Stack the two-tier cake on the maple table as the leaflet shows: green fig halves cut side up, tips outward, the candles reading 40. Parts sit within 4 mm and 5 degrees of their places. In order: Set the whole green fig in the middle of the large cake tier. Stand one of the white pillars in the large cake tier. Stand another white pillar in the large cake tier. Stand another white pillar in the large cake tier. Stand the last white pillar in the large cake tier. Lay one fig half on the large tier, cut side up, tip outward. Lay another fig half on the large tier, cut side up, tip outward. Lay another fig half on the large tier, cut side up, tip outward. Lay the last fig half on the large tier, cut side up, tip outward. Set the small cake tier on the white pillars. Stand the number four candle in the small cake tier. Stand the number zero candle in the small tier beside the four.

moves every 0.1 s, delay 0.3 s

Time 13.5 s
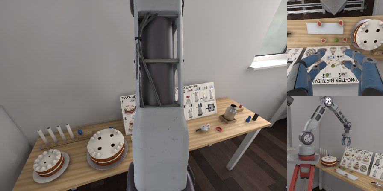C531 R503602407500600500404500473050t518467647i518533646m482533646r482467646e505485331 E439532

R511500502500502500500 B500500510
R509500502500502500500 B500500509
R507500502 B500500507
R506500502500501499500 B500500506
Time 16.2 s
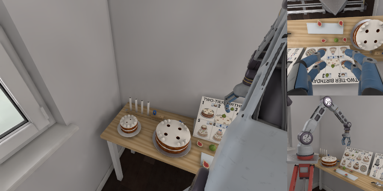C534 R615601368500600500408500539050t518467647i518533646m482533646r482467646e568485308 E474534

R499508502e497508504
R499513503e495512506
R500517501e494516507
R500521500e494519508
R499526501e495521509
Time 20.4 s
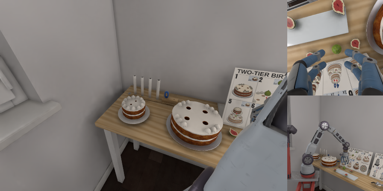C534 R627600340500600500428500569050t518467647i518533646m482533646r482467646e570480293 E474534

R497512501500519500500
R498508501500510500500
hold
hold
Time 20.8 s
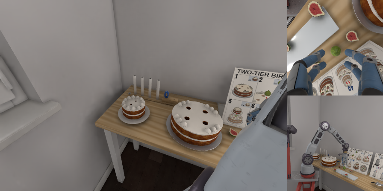C534 R626605340500600500459500591050t518467647i518533646m482533646r482467646e571481295 E474534

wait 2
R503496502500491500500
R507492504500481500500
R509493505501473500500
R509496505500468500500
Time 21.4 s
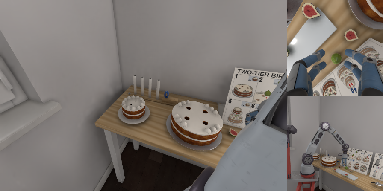C534 R626605340500600500461500592050t518467647i518533646m482533646r482467646e572481295 E474534

R509500505500466499500
R508504505500467499500
R507507504500473500500
R507508504500480500500
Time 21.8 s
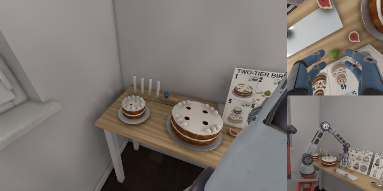C534 R629603343500600500428500569050t518467647i518533646m482533646r482467646e573482296 E474534

R504505502500489500500
hold
R500500500
hold
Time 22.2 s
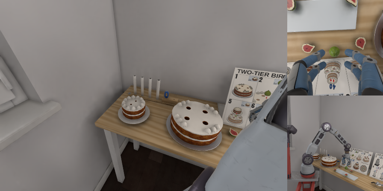C534 R632605344500600500408500540050t518467647i518533646m482533646r482467646e576484298 E474534

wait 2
R500508500
R501516500
R501522500
R500523500
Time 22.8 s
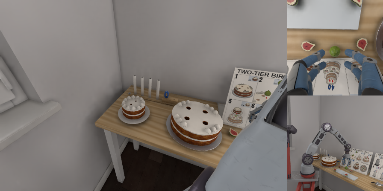C534 R632606344500600500408500539050t518467647i518533646m482533646r482467646e576485298 E474534

R500521500
R500516500t500502499i500499500m500499500r500501500
R500509500t500506499i500495500m500495500r500505500
Rt500509500i500492501m500492501r500508501
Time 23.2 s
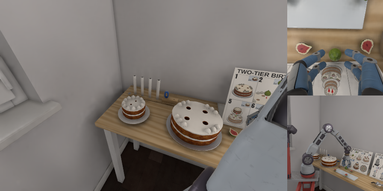C534 R633615344500600500408500539050t518467647i518533646m482533646r482467646e580488302 E474534

Rt500511500i500489500m500489500r500511500
Rt500511500i500489500m500489500r500511500
Rt500511500i500488500m500488500r500512500
Rt500502499i500496499m500496499r500504499
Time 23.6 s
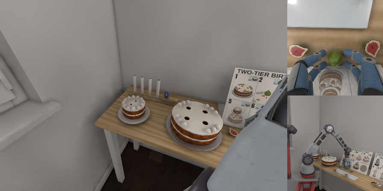C534 R633618344500600500408500539038t518474646i518528647m482528647r482472647e581489302 E474534

Rt500504498i500492497m500492497r500508497
hold
Rt500507499i500492498m500491498r500509498
Rm500493498r500507498
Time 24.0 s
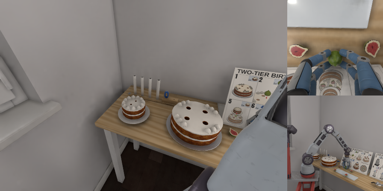C534 R633618344500600500408500539021t518482646i518519647m482520647r482481647e581489302 E474534

Rm500493498r500507498
Rt500505498m500492498r500507498
hold
Rt500505498r500508498
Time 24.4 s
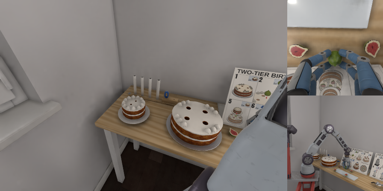C534 R633618344500600500408500539018t519484646i518517646m482518646r482483646e581489302 E474534

R500498500i500492497m500492497
R498486500r500508497
R494472501500499500500i500492497m500491497r500508497
R479460504500497500500t500505498m500492497
R462456508500494500500
R448457511500491500500
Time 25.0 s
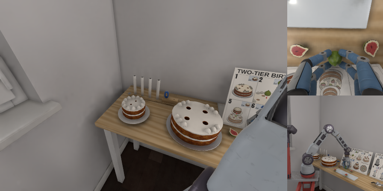C534 R632614344500600500408500539017t519484646i518517646m482517646r482483646e578486300 E474534

R441463512500489500500
R436470513500488501500
R433474513500486501500
R432479514500484501500
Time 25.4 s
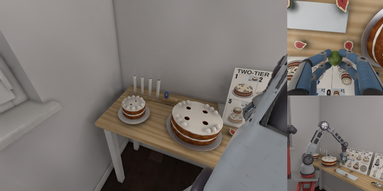C534 R615597348501600500404501529016t519484646i518517646m482517646r482483646e560477293 E474534

R431484514500483501500
R432493514500483501500
R436501513500483501500
R451508510500487501500
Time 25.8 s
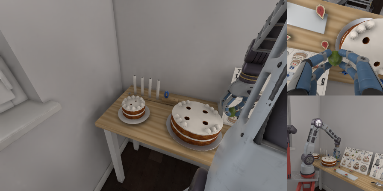C534 R588587353501600500400501509016t519484646i518517646m482517646r482483646e546472285 E474534

R468511507500493501500
R485509503500497501500
R495504501
hold
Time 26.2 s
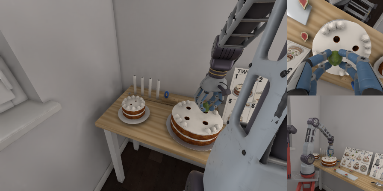C534 R565588357501600500401501488016t519484646i518517646m482517646r482483646e540472284 E474534

hold
hold
R499507501
R499514502
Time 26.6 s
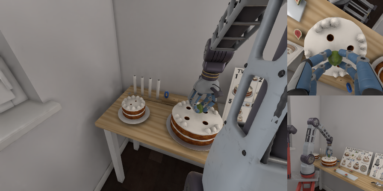C534 R562589358500600500401500487016t519484646i518517646m482517646r482483646e540472285 E474534

R499517501
R500515500
R500509500
R500503500
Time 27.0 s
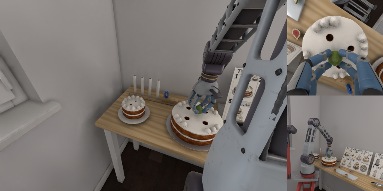C534 R562593358500600500401500487016t519484646i518517646m482517646r482483646e541473288 E474534

hold
hold
hold
Rt499503499i500496499m500496499r500504499
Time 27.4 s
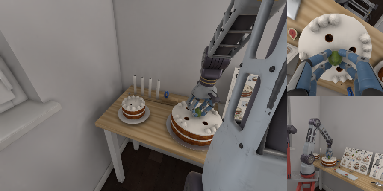C534 R562596358500600500401500487016t519484646i518516646m482517646r482484646e542473289 E474534

Rt500501500i500499500m500499500r500501500
Rt500499500i500501500m500501500r500499500
hold
Rt500499500i500501500m500501500r500499500
R500501500t500498500i500501500m500501500r500498500
Rt500494500i500505500m500505500r500494500
R500499500t499488500i500511500m500511500r500489500
R500490500t499486500i500515500m500515500r500486500
R500480500t499492500i500509500m500509500r500492500
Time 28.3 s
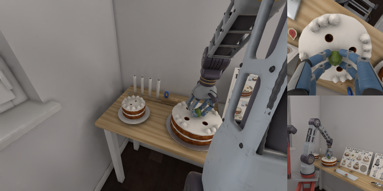C534 R562596358500600500401500487020t519482646i518518646m482519646r482481646e542473289 E474534

R500476500i500504501m500503501r500497501
R500479500i500499501
R500487500t500501500
R500495500i500499500m500499500
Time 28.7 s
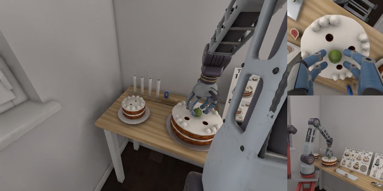C534 R562591358500600500401500487046t518469646i518531646m482531646r482469646e540472285 E474534

hold
hold
hold
R495494508500505500500t500503501i500496500m500496500r500504500
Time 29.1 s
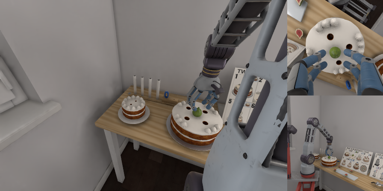C534 R562586358500600500401500487044t518470646i518530647m482530647r482470647e540472283 E474534

R489487519500511500500t500504501i500495500m500495500r500505500
R481484534500517500500t500504500i500495500m500495500r500505500
R475484544500521500500i500497499m500497499r500503499
R471486552500523500500t500506498i500492498m500492498r500509498
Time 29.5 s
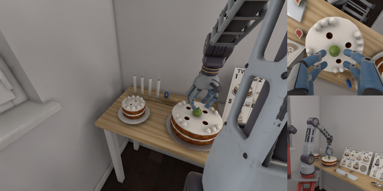C534 R560583362500600500400500494039t518472647i518527647m482527647r482473647e539472284 E474534

R469488555500525501500t500501500i500498500m500498500r500502500
R468491557500525501500t500504499i500494499m500495499r500505499
R467493557501525501500t500499501i500503501m500503501r500497501
R467497557501525500500
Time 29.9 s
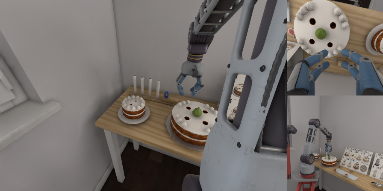C534 R548577382500600500404501527028t518477646i518521646m482521646r482479646e538475298 E474534

R468500557501525500500
R470505554500525500500
R473508547501523501500
R480511535501518501500
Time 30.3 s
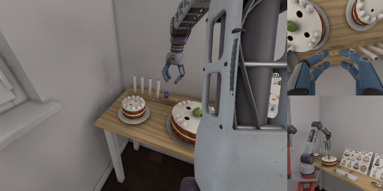C534 R535575406501600500419501559031t518476647i518523646m482523646r482477646e534484317 E474534

R488511522501512500500
R495508510501506500500
hold
hold
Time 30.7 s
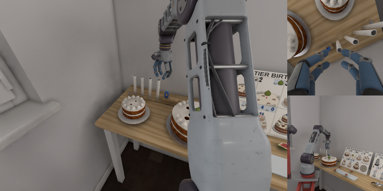C534 R526579421500600499438501578032t518476647i518524646m482524646r482477647e531493331 E474534

R500500500
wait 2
R500509501
R500518503
R500522502
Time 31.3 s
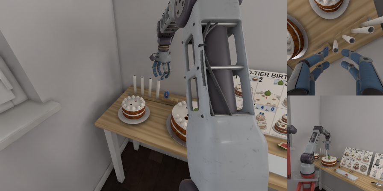C534 R526580422500600500439500579032t518476647i518524646m482524646r482477647e531494331 E474534

R500519500t500502500i500498500m500499500r500502500
R500512500t500505500i500495500m500495500r500505500
hold
Rt500505500i500495500m500495500r500505500
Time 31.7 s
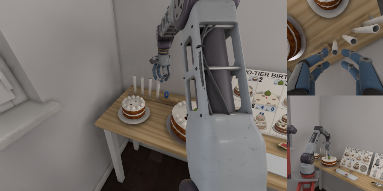C534 R526586423500600500439500579032t518476647i518524646m482524646r482477647e531496334 E474534

Rt500505500i500495500m500495500r500505500
Rt500505500i500495500m500495500r500505500
Rt500505500i500495500m500495500r500505500
Rt501500500i500499500m500495500r500505500
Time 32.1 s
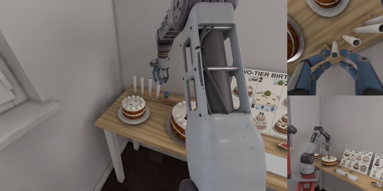C534 R526588423500600500439500579021t518482647i518519647m482519646r482482647e531496334 E474534

Rt500499500m500495500r500505500
Rt500504499i500495498m500498499r500502499
Rt500508497i500491497m500494497r500506497
Rt500512496i500486495m500490495r500510495
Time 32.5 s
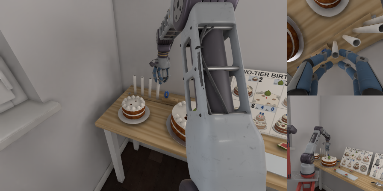C534 R526588423500600500439500579017t519484647i518517647m482513647r482487647e531496334 E474534

Ri500485495
Ri500485494m500493497r500507497
Rt500508497i500487496m500496499r500504499
R500498500t500505499i500492498m500502501r500498501
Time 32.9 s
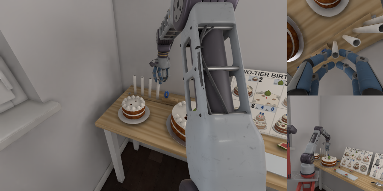C534 R526588423500600500439500579014t518486647i518516647m482507644r482494644e531496334 E474534

R500488500
R500476499t500505498r500499500
R501468495
R504467488
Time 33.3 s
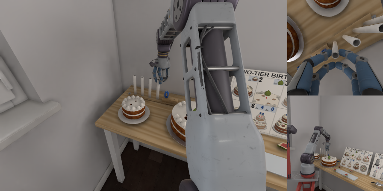C534 R526588423500600500439500579015t518486647i518516647m482507644r482493644e531496334 E474534

R510467471499499500500
R516469455499498500500
R520472443500497500500
R522478438500496500500t500506498i501491497m500498500r500501500
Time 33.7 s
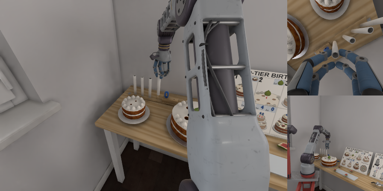C534 R527575419500600501439500579015t518486647i518516647m482508645r482493644e532489326 E474534

R525483436499495500500t500507497i501489496m500497499r500503499
R526487436499495500500t500508497i501488495m500496498r500504498
R528490436499495500500t500509497i501487495m500495498r500505498
R530492436499494500500t500510496i501485494m500494497r500506497
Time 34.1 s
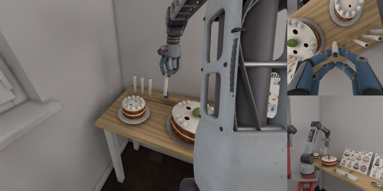C534 R535565395500600501435499576015t518486647i518516647m482508645r482493644e535476301 E474534

R533496438499493500500i501485494
R537500441499493500500i501485494
R542504449499492499500i501485494
R544507460499492499500
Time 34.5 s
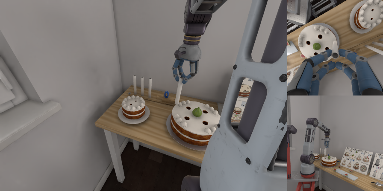C534 R547561369499600501429499571014t518486647i518516647m482507644r482494644e536470277 E474534

R539509478499494499500
R530508493
R518505501499499499500
Rt500507497i501490496m500498499r500502499
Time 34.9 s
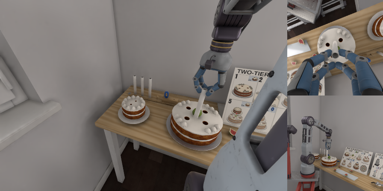C534 R564563349499600501422499563013t518486647i518515647m482506644r482494644e535470266 E474534

Rt500505498i501493498m500502501r500498501
Ri501493498
Ri501493497
Ri501492497
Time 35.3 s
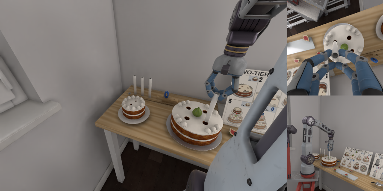C534 R570565349500600500421500561014t518486647i518516647m482507644r482494644e536470268 E474534

hold
hold
R500506499501500501500i501492498
R501512499i501492498
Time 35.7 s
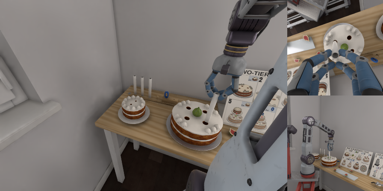C534 R570565349500600500421500561014t518486647i518516647m482508645r482492644e536470268 E474534

R501514499501500501500i501492498
R500513500i501492497
R500518500501500501500i501492497
R500525500501500502500i501492497
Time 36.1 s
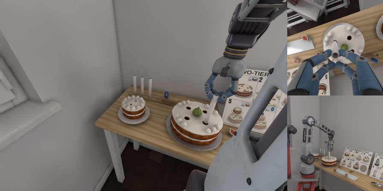C534 R570568349499600501421499561015t518486647i518516647m482508645r482492644e536470269 E474534

R500531499501500502500i501492497
R500533500501500502500i501492497
R500530500i502491497m500499500r500501500
R500523500t500507497i502490496m500498499r500502499
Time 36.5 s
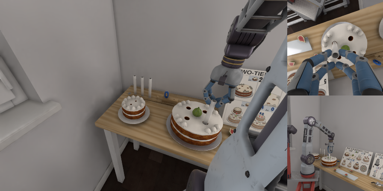C534 R570576349497600502421496561014t518486647i518516647m482508645r482492644e538470273 E474534

R500512500t500506498i502492497m500499500r500501500
Rt500505498i502492497m500501500
Ri502492497m500501500r500499500
Ri502492497
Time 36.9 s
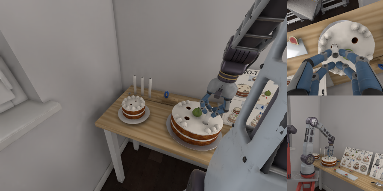C534 R570588349496600503421495561014t518486647i518516647m482508644r482493644e541471278 E474534

Ri502492497
Ri502492497
Rt500504499i501494498
Rt500501500i500498500
Rt500499500i500501500
Rm500501500r500499500
Rm500502500
Rt500499500i500501500r500498500
R500499500t500497500i500503500m500504500r500496500
R500492500t500493500i500507500m500509501r500490501
R500485500t500493500m500512502r500488502
R500482500r500489502
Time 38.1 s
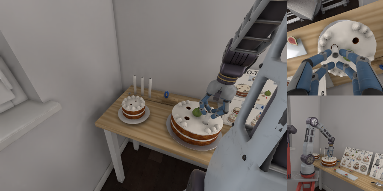C534 R570588349496600503421495561018t518484647i518518647m482510645r482491644e541471278 E474534

R500484500i500501499m500507501
R500490500r500496501
hold
hold
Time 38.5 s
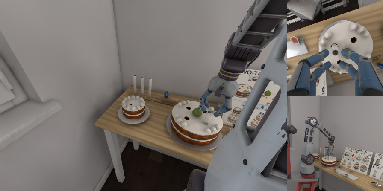C534 R570582349496600503421495561032t518477647i518524647m482521646r482479646e539470274 E474534

Rr500499500
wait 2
R492493510500501500500
R484486522500503500500
R473484537499504500500
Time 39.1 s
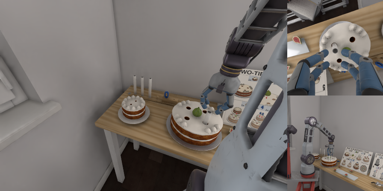C534 R570580349496600503421495561031t518476647i518524646m482524646r482476647e539470274 E474534

R466486548499504499500
R460490556499505499500
R459493557500505500500
R458496558500505500500
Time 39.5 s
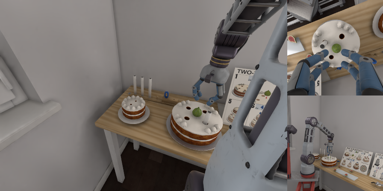C534 R560574363497600502424497565031t518476647i518524646m482524646r482476647e539471280 E474534

R458497557500505500500
R458500558500505500500
R459502558500505500500
R458505558500505500500
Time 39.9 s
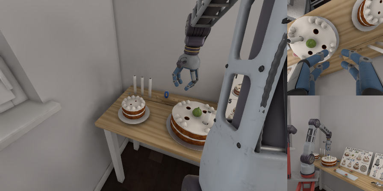C534 R543572386498600501429498571031t518476647i518524646m482524646r482476647e537476299 E474534

R459507557500505500500
R460510555500505500500
R464513550500505500500
R472514538501504500500
